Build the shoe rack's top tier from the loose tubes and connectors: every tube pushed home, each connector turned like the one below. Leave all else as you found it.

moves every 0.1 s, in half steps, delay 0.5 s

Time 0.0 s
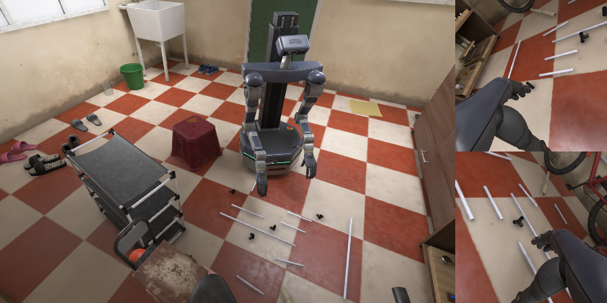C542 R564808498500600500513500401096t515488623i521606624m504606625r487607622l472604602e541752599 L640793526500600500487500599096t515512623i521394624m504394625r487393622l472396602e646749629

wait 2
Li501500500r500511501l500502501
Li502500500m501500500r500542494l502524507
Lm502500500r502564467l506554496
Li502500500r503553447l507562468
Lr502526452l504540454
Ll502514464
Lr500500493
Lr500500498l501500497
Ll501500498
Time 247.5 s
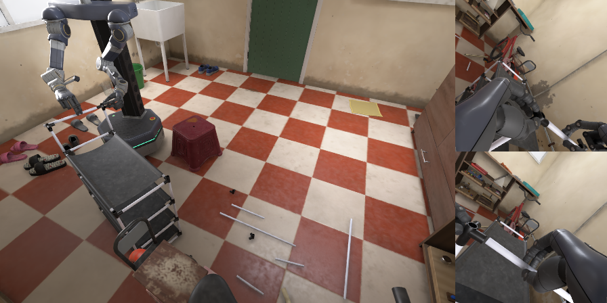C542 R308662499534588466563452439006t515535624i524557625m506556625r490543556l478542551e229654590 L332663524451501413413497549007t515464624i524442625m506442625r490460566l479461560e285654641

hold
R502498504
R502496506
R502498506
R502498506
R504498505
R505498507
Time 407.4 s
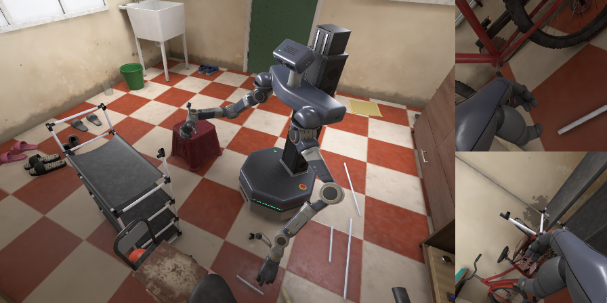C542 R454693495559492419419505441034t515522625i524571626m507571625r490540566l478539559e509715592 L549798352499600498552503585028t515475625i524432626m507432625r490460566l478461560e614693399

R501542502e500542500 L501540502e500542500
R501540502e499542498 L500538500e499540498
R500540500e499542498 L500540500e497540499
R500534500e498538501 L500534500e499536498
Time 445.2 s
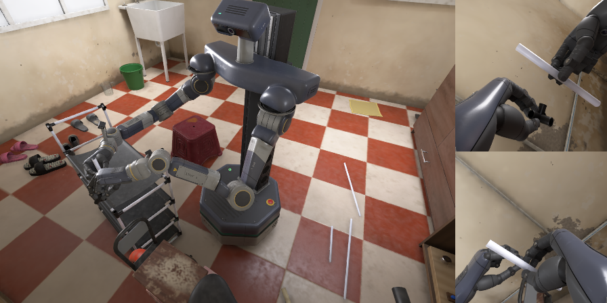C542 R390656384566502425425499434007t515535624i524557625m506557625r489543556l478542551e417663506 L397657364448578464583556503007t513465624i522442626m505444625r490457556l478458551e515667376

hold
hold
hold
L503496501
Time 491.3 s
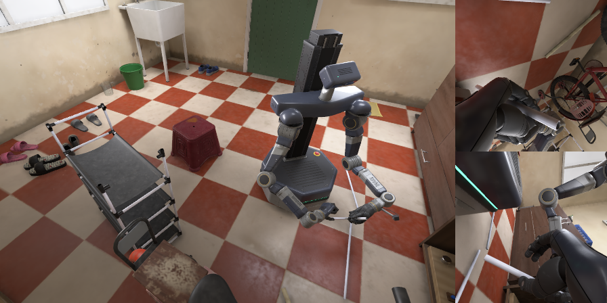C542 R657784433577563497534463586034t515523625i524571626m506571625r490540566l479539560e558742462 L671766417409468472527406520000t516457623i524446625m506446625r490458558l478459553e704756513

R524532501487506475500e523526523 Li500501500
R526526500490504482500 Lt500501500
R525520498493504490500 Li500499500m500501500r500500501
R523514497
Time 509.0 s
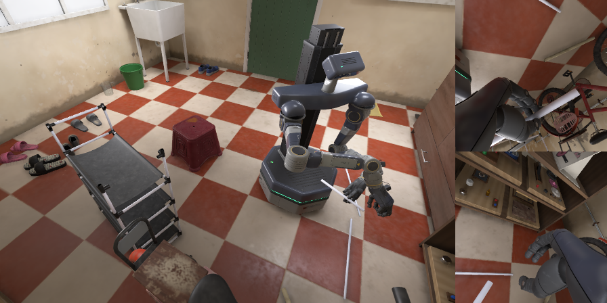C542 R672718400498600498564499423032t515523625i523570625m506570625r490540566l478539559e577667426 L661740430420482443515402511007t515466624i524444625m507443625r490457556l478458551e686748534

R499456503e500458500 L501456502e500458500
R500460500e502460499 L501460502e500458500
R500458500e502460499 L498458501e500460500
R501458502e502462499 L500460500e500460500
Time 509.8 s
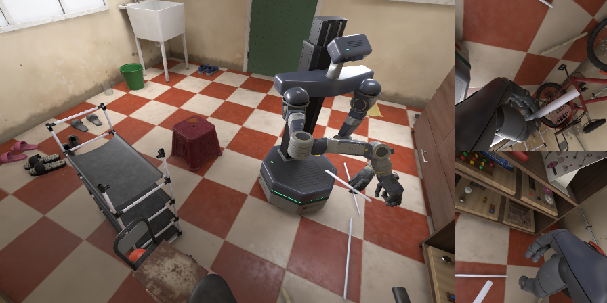C542 R672698400498600498564499424032t515523625i523570625m506570625r490540566l478539559e577648427 L661721430420482443515402511007t515466624i524444625m507443625r490457556l478458551e686729534

R500456500e502460499 L498456501e500458500
R499456503e500458500 L501458502e500458500
R499458503e500460500 L501460502e500458500
R498458501e500460500 L498456501e502458499
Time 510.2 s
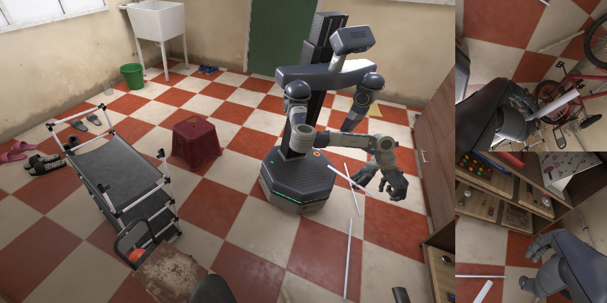C542 R672689400498600498564499424032t515523625i523570625m506570625r490540566l478539559e577639426 L661712430420482443515402511007t515466624i524444625m507443625r490457556l478458551e686720534

R500458500e502458499 L498456501e502458499
R501456502e502458499 L501456502e502458499
R501456502e502460499 L501458502m499506498e500458500
R499456503e500458500 L500456500e502458499
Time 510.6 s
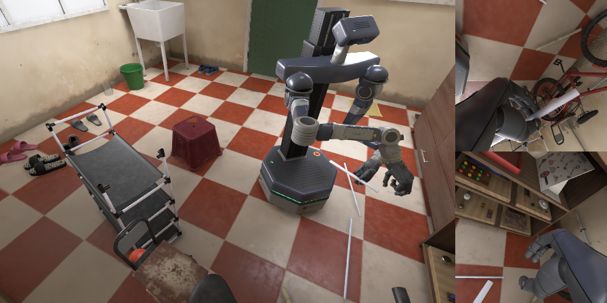C542 R672680400498600498564499424032t515523625i523570625m506570625r490540566l478539559e577630426 L661703430420482443515402511007t515466624i524444625m507443625r490457556l478458551e686711534

R499456503e500458500 L500456500e502458499
R498458501e502460499 L501458502e500458500
R500458500e502460499 L499458503e500458500
R501458502e502460499 L498458501e500458500
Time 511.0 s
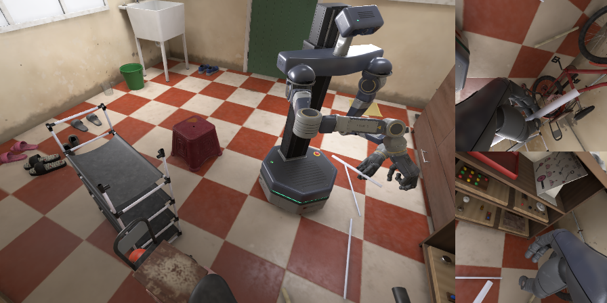C542 R673671400498600498564499423032t515523625i523570625m506570625r490540566l478539559e577621426 L661693430420482443515402511007t515466624i524444625m507443625r490457556l478458551e686702534

R499454503e502458499 L498454501e502458499
R499456503e500458500 L501456502e502458499
R501456502e502458499 L501458502t503482494e502458499
R501456502e502458499 L499458503e502458499
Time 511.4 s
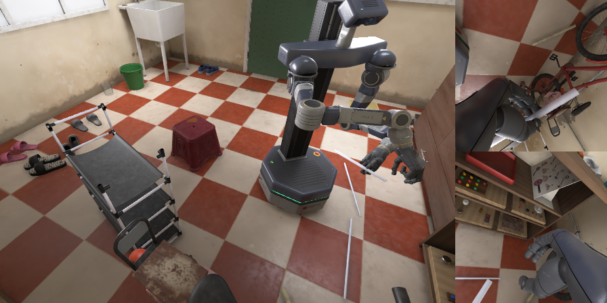C542 R672662400498600498564499424032t515523625i523570625m506570625r490540566l478539559e577612426 L661684430420482443515402511007t515466624i524444626m506443625r490457556l478458551e686692534

R498458501e500460500 L499458503e502458499
R498458501e500460500 L500458500e502458499
R499456503e502458499 L500456500e502458499
R501456502e502458499 L501456502e502458499
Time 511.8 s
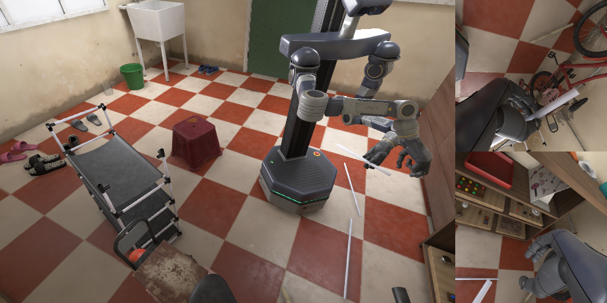C542 R672653400498600498564499424032t515523625i523570625m506570625r490540566l478539559e577602426 L661676430420482443515402511007t515466624i524444626m506443625r490457556l478458551e686683534

R501458502e502460499 L499458503e500458500
R499464503e502462499 L499464503t502483494m500505497e498458501
R499470503e500466500 L498470501e499460503
R498478501e502474499 L500476500e500470500
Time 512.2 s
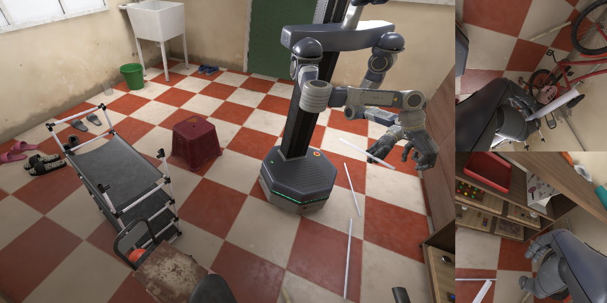C542 R672643400498600498564499424032t515523625i523570625m506570625r490540566l478539559e577593426 L661665430420482443515402511007t515466624i524444626m506443625r490457556l478458551e686674534

R498484501e502484499 L501484502e502484499
R501490502 L501490502t503481493i498511496m499507497e502494499
R501494502
hold
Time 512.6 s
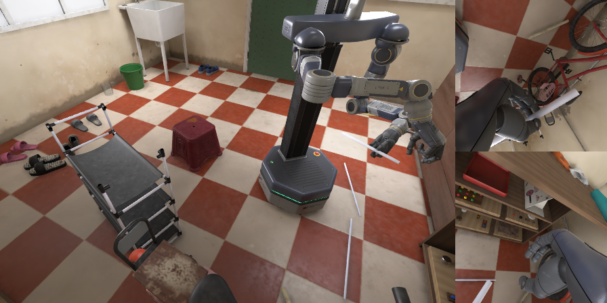C542 R673635400498600498564499424032t515523625i523570625m506570625r490540566l478539559e577584426 L661658430420482443515402511007t515466624i524444626m506443625r490457556l478458551e686664534

hold
R499494503 L499494503
R499484503e500488500 L499484503e502486499
R498468501e500470500 L500470500e502468499
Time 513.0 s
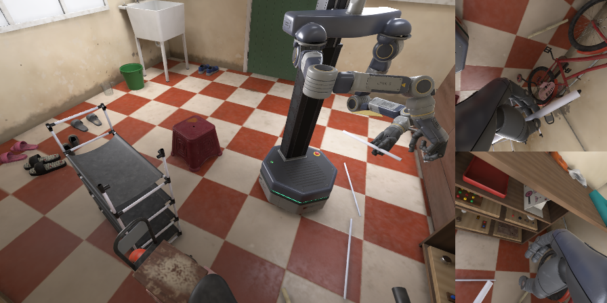C542 R672632400498600498564499424032t515523625i523570625m506570625r490540566l478539559e577580426 L661655430420482443515402510007t515466624i524444626m506443625r490457556l478458551e685660534

R498454501e502458499 L498456501e503458497
R499446503e502456499 L499446503e505458496
R501448502e502456499 L501446502e505460496
R501454502e502458499 L501456502e503460497
R501460502e502462499 L499460503e502460499
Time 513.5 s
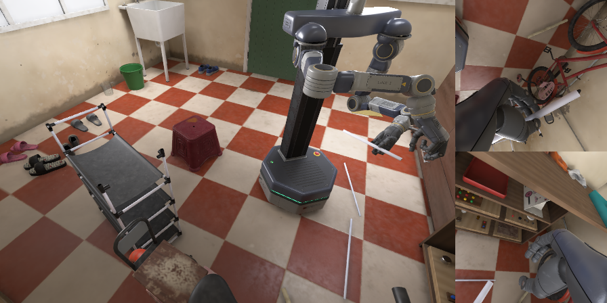C542 R673631400498600498564499424032t515523625i523570625m506570625r490540566l478539559e577579426 L661653430420482443515402511007t515466624i524444626m506443625r490457556l478458551e685659534

R499460503e502462499 L499462503e500460500
R499468503e502464499 L499470503e499460503
Re502478499 L498484501e499472503
hold
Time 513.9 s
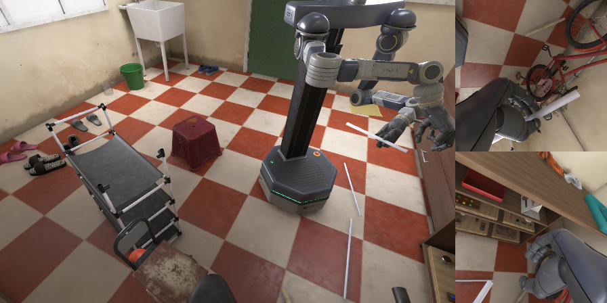C542 R672620400498600498564499423032t515523625i523570625m506570625r490540566l478539559e577569426 L661642430420482443515402511007t515466624i524444626m506443625r490457556l478458551e686650534

hold
L501498502
hold
R499496503
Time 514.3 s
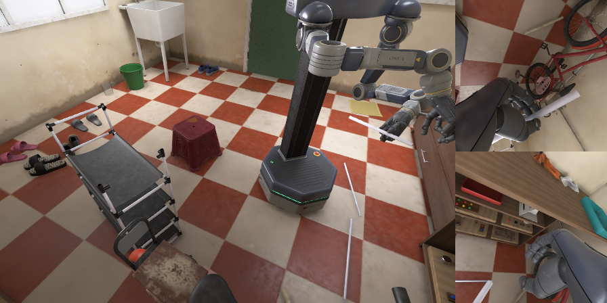C542 R672612400498600498564499424032t515523625i523570625m506570625r490540566l478539559e577561426 L661635430420482443515402511007t515466624i524444626m506443625r490457556l478458551e685641534

B502499497
B506497490
B511494482
B515492475
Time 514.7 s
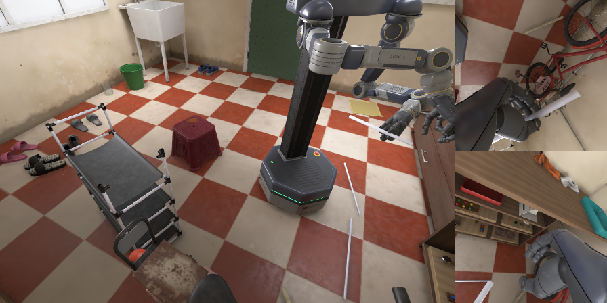C542 R673612400498600498564499424032t515523625i523570625m506570625r490540566l478539559e577560426 L661634430420482443515402511007t515466624i524444626m506443625r490457556l478458551e685639534

B519489468
B523486461
B527484455
Lt504481493i497512495m500506498 B531482448
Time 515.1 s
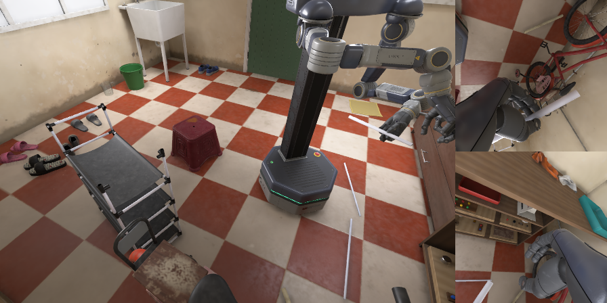C542 R670611398498600498563499422032t515523625i523570625m506570625r490540566l478539559e575560426 L659634428419482444515402511007t515466624i524444626m506443625r490457556l478458551e685639532

B534480442
B536478437
B539477433
B542475429
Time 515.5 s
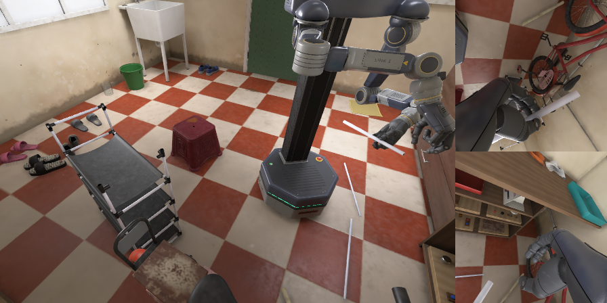C542 R652612384498600498554499416032t515523625i523570625m506570625r490540566l478539559e563560423 L645634415414482453516402509007t515466624i524444626m506443625r490457556l478458551e682640518

B544473425
B545471422
B546471420
B547470418
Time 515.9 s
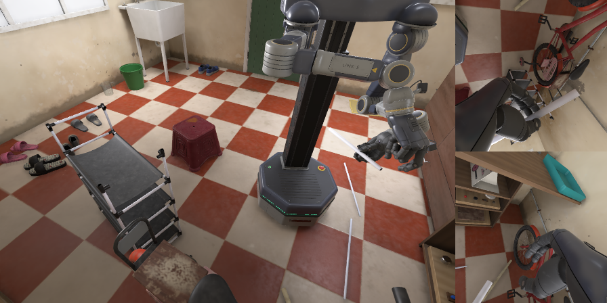C542 R620612366498600499538500408032t515523625i523570625m506570625r490540566l478539559e540560420 L618634397406482470517402506007t515466624i523444626m506443625r490457556l478458551e674640494

B548470417
B548470417
B547470418
B546471419
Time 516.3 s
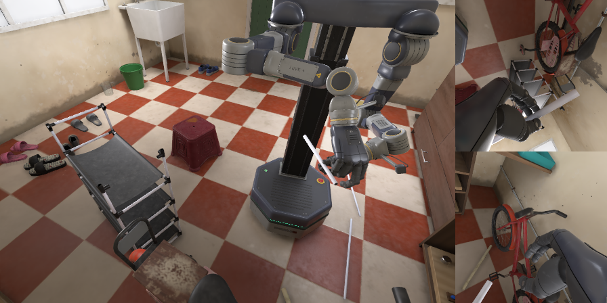C542 R574612351498600499516500401032t515523625i523570625m506570625r490540566l478539559e509560422 L579634383402482492518402501007t515466624i523444626m506443625r490457556l478458551e656639464

B546472421
B545473423
B543473427
B540475431
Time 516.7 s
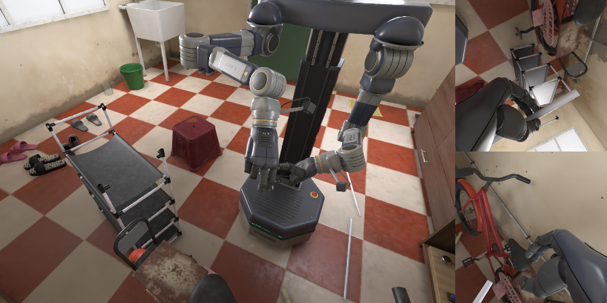C542 R528612348497600500494500400032t515523625i523570625m506570625r490540566l478539559e477560433 L540634377403482514518402497007t515466624i523444626m506443625r490457556l478458551e630639437

B537477435
B535479439
B532481445
B528483452
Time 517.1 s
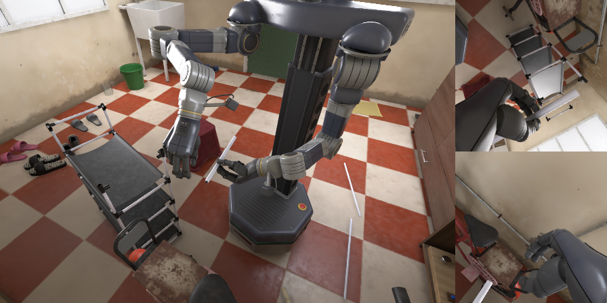C542 R472612358498600500467500406032t515523625i523570625m506570625r490540566l478539559e449560451 L492634383410482539517402493007t515466624i523444626m506443625r490457556l478458551e598639417

B525486458
B521488465
Lt503482493 B517491472
B512493479
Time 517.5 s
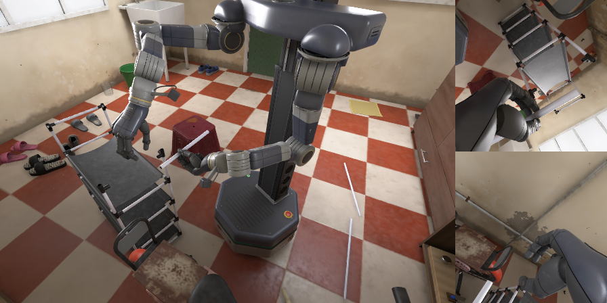C542 R435612374498600501450499414032t515523625i523570625m506570625r490540566l478539559e430560471 L460634395419482556515402490007t515466624i523444626m506443625r490457556l478458551e570639408

B508496486
B504498494
Lt504480493m500507497
hold
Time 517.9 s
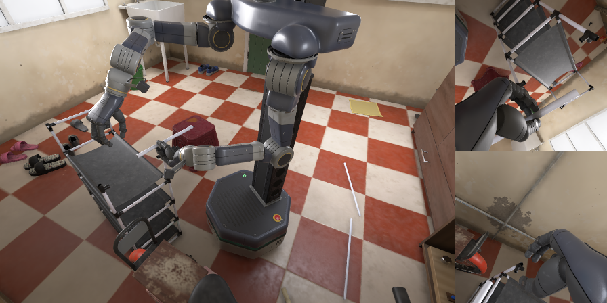C542 R414612388498600501439499420032t515523625i523570625m506570625r490540566l478539559e420560486 L440634405427482566513402488007t515466624i523444626m506443625r490457556l478458551e550639405

Li498513495
hold
hold
R488524492t500498500i500502500m500502501 L487518495502502499500i498511495
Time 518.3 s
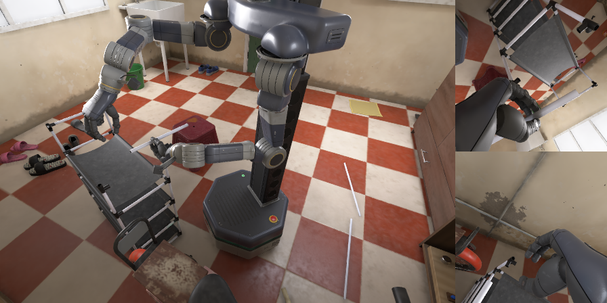C542 R408612392498600501437499423032t515523625i523570625m506570625r490540566l478539559e417560491 L435634409429482568513402488007t515466624i523444625m506443625r490457556l478458551e543639404

R476548484500502500500 L475536487t503481493
R470558480i500502500m500502500 L469544483501502497500
R470558480500502500500e503530477 L469542483501504497500e486502482
R472558479500502500500e504528474 L470542485501504497500e474498465
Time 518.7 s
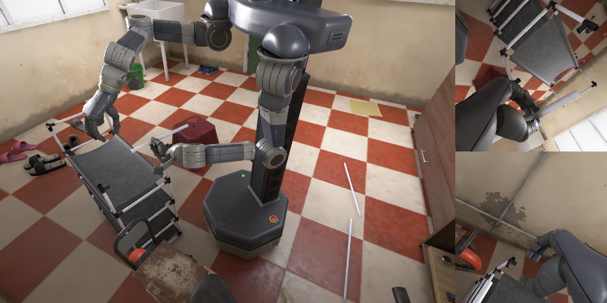C542 R408612392498600501437499423032t515523625i523570625m506570625r490540566l478539559e417560491 L436634408429482568513402488007t515466624i524445625m506443625r490457556l478458551e543639404

R472556479500504500500e506532473 L470542485501504497500
R472556481e507532475 L469542478501502497500
R472556481e508532473 L470542485504502498500
R471556482498502501500e509534470 L470542485503502497500t504480493
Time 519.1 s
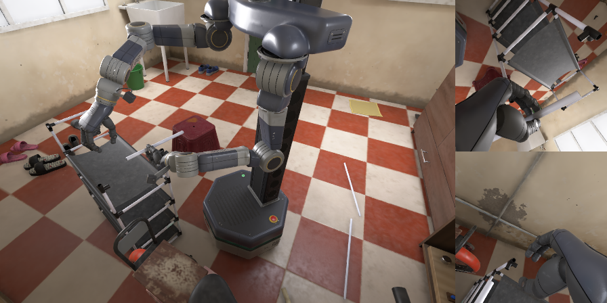C542 R403622388498600502436500423035t515522625i524572625m506572625r490540566l478539559e417565488 L430642405430482569512402486007t515466624i525445625m506443625r490457556l478458551e540640400

R470556480498504501500e512532467 L470542485501504497500
R470556480 L470542485501504497500
R475552482500502500500 L472538486
R485532491 L483522490
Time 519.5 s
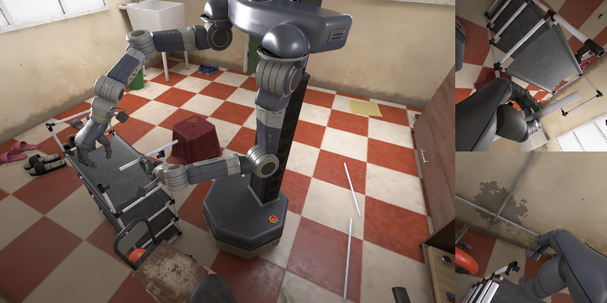C542 R397633384499600502434501424036t515522625i524572625m506572625r490540566l478539559e418571482 L424650402432482571510402485007t515466624i525445625m506443625r490457556l478458551e534639392

hold
R501496502
hold
hold
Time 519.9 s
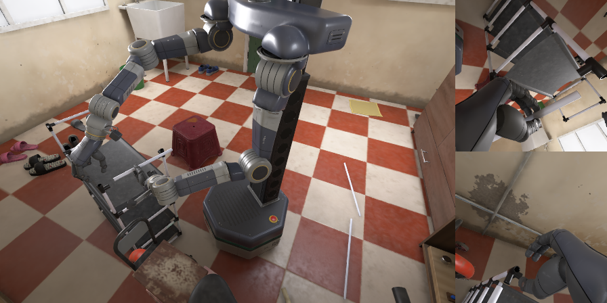C542 R389648379499600502433501426036t515522625i524572625m506572625r490540566l478539559e421578475 L416661398433482572508402482007t515466624i525445625m506443625r490457556l478458551e527637385

Lt505481493
R503516501 L497506503502502499500
R502546504 L492516508501504497500
R502558504 L487522510503504497500
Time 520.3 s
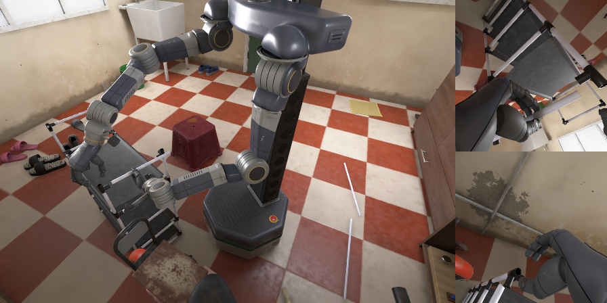C542 R388650378499600502433501426036t515522625i524572625m506572625r490540566l478539559e422581473 L414663397433482572508402482007t515466624i525445625m506443625r490457556l478458551e525636383

R502544504 L485524511503504497500
R502524504 L488518507
hold
L501500502500500500500
Re500494496
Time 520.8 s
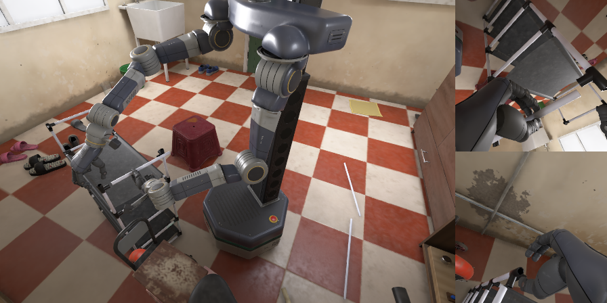C542 R388655378499600502433501426036t515522625i524572625m506572625r490540566l478539559e423584472 L413664398434482573506402482007t516466624i525445625m506443625r490457556l478458551e523636382

hold
hold
R503498501500498500500
hold
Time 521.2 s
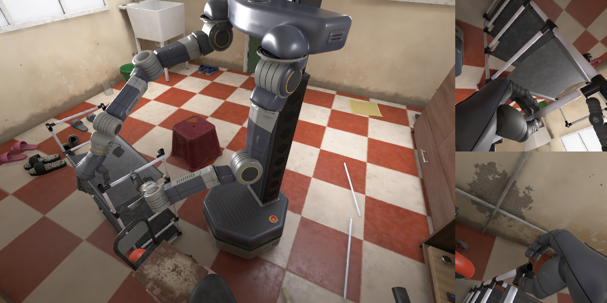C542 R388662379499600502433501426036t515522625i524572625m506572625r490540566l478539559e424587471 L411669399435482574505402480007t516466624i525445625m506443625r490457556l478458551e519635381

R501498502
hold
hold
Rt500506500i500496500m500496500
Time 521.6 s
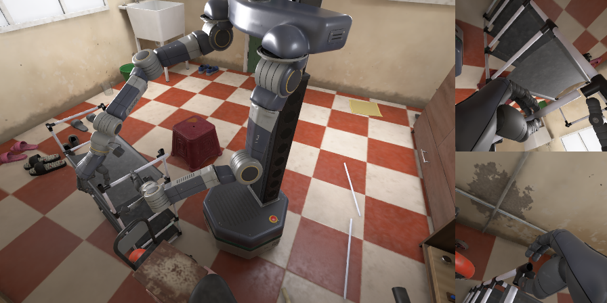C542 R388662379499600502433501426036t515522625i524572625m506572625r490540566l478539559e424587471 L411669399435482574505402480007t516466624i525445625m506443625r490457556l478458551e519634381

Rt500507500i500495500m500495500
Ri500495500
Rt500506500i500495500m500495500
Rt500505500i500495500m500495500
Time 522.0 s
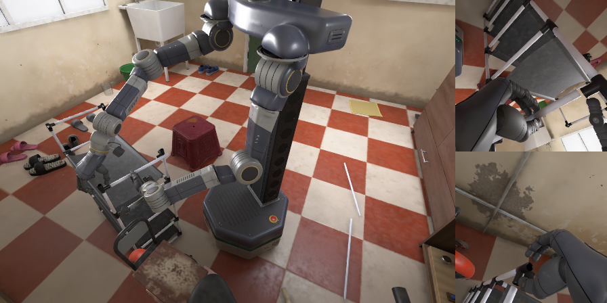C542 R388661379499600502433501425036t515522625i524572625m506572625r490540566l478539559e424587471 L411669399435482574505402480007t516466624i525445625m506443625r490457556l478458551e519634381

Rt500505500i500495500
Rt500505500i500494500m500495500
Rt500505500i500494500m500495500
Rt500501500i500494500
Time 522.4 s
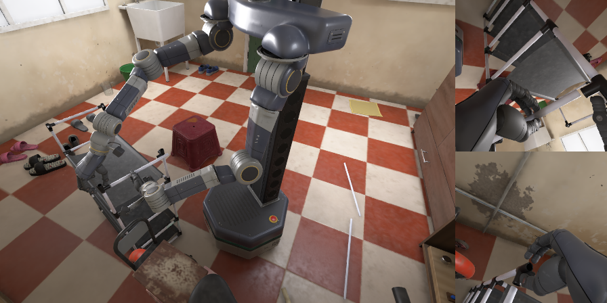C542 R388661379499600502433501425025t515527625i524568626m506568625r490540566l478539559e424587471 L411669399435482574504402480007t516466624i525445625m506443625r490457556l478458551e519634381

Ri500499499m500495500
Rm500495500
Rm500495500
Rt500504499i500499500m501500500
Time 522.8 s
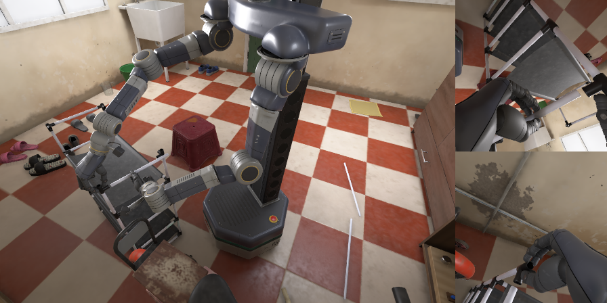C542 R388661379499600502433501425014t515533625i524561626m506562625r490540566l478539559e424587471 L411669399435482574504402480007t516466624i525445625m506443625r490457556l478458551e519634381

Rt501516495i499493498m500496497r500501498l500500499
Rt503527490i498488496m499491494r500500497l501500497
Rt503529488i497486495m499487493
Rr500500497
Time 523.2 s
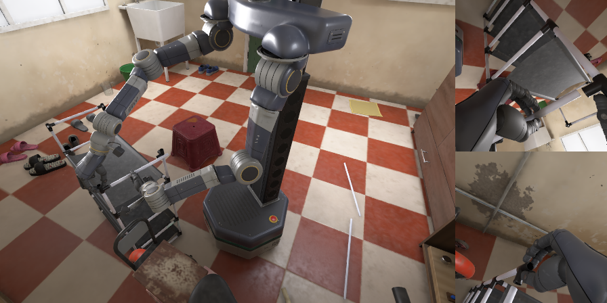C542 R388661379499600502433501425011t515532625i524560625m506557625r490540566l478539559e424587471 L411669399435482574504402480007t516466624i525445625m506443625r490457556l478458551e519634381

Ri497485494m500487493r500500497l501501498 Lt505480493
Rl501500498
Rr500500497l500500498
Rl500500498
hold
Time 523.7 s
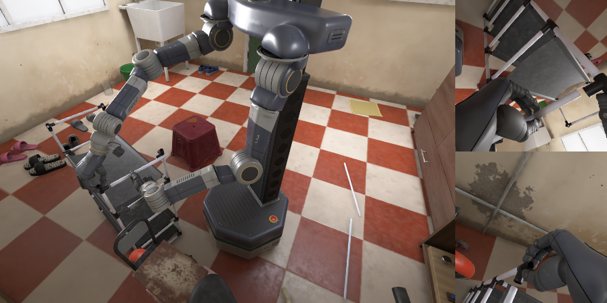C542 R388662379499600502433501425007t515536624i524559625m506557625r490540564l479539557e424587471 L411669399435482574504402480007t516466624i525445625m506443625r490457556l478458551e519634381

Rr499501497l500501498
hold
hold
Rr500501499l500501499
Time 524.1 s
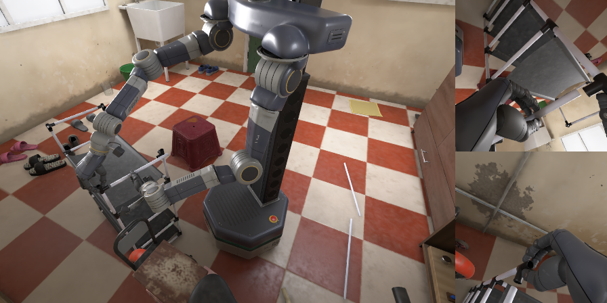C542 R388662379499600502433501425007t515536624i525559625m507557625r491540560l479539554e424587471 L411669399435482574504402480007t516466624i525445625m506443625r490457556l478458551e519634381

hold
R503496501
Rr500501499l500501499
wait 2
Rt504528488i496485494m498486493r500501499 L500496500
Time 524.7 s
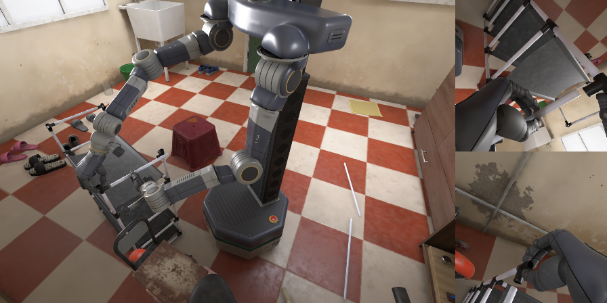C542 R388662379499600502433501425007t515536624i525559625m507557625r490541557l478541552e424587471 L411669399435482574504402480007t516466624i525445625m506443625r490457556l478458551e519634381

L497496499497498503500
Rt504529487i496484493 L497496497
Rt504525489i497485494m501489494 L499496498497498503500
Rt503521492i498486495m502493496 L499496498
Ri497484494m502497499
hold
Rt501520492
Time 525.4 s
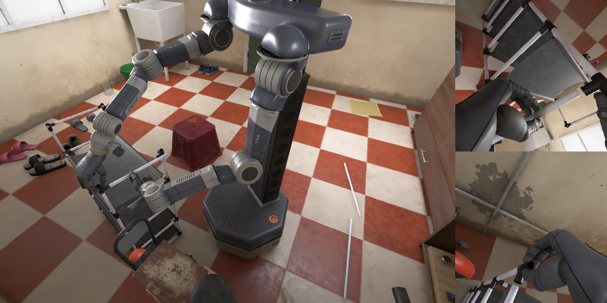C542 R388661378499600502433501425006t515536624i524559625m504556625r490543556l478542551e424587471 L410668399435482574506402481007t516466624i525445625m506443625r490457556l478458551e519634381

hold
hold
Rt501522491i496482493 L502496499
Rm500496498 L499496498
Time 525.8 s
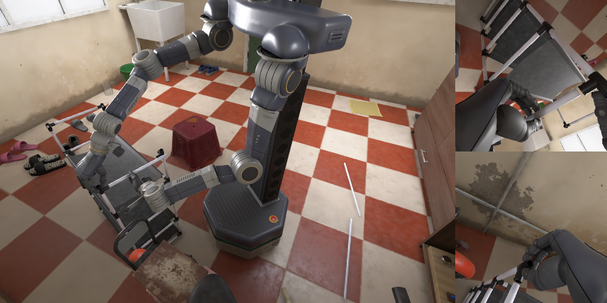C542 R388661378499600502433501425004t516538624i525561626m506552623r490543556l478542551e424587471 L410668398434482573507402482007t516466624i525445625m506443625r490457556l478458551e519634381

Rt501523490 L498498496
Ri495481493 L498498496
Rt501524489i495481492 L498498496
L497498497
Rt501525489i496479491m500495497 L497498497
L498498496
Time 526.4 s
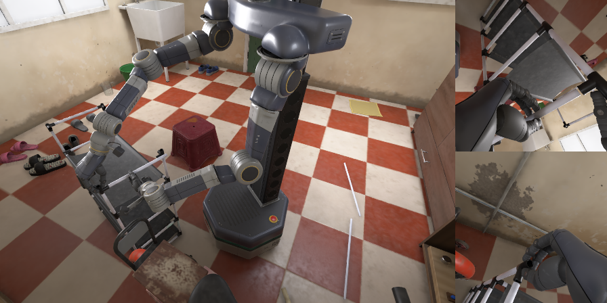C542 R388661379499600502433501425004t516537624i525561626m506552623r490543556l478542551e424587471 L410668398434482573507402482007t516466624i525445625m506443625r490457556l478458551e519634381

Rt501525488 L498498496
Rt501526488i495479491 L498498496
Rm500494497 Li496512495
Rt502527487i495477490m500493497
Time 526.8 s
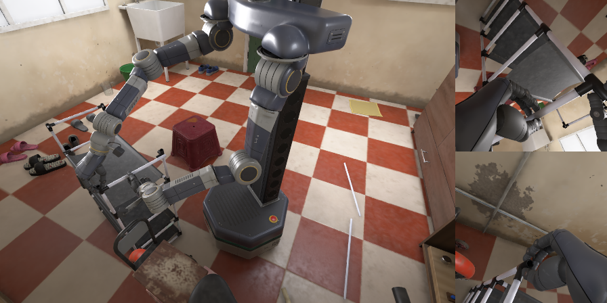C542 R388661378499600502433501425004t516538624i524561626m506552623r490543556l478542551e424587471 L409668397434482573507402482007t516466624i525445625m506443625r490457556l478458551e518634380

hold
Rt502528487i493476490m500492497 L500498500
Rt503528486i491488495m499489494
hold
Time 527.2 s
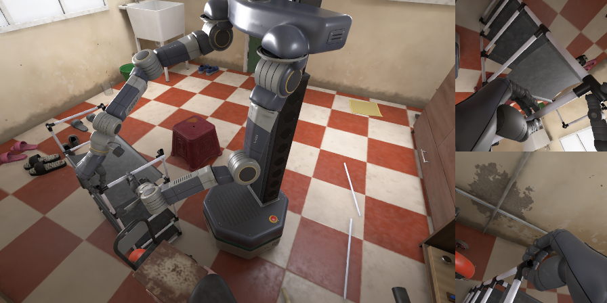C542 R388661378499600502433501425003t516538624i525561626m505552623r490543556l478542551e424587471 L408668396435482573507402482007t516466624i525445625m506443625r490457556l478458551e517633379

Ri493484494
Rt504518491i495487495m503493496
Rt502508496i497493497m503497498
Ri497492497
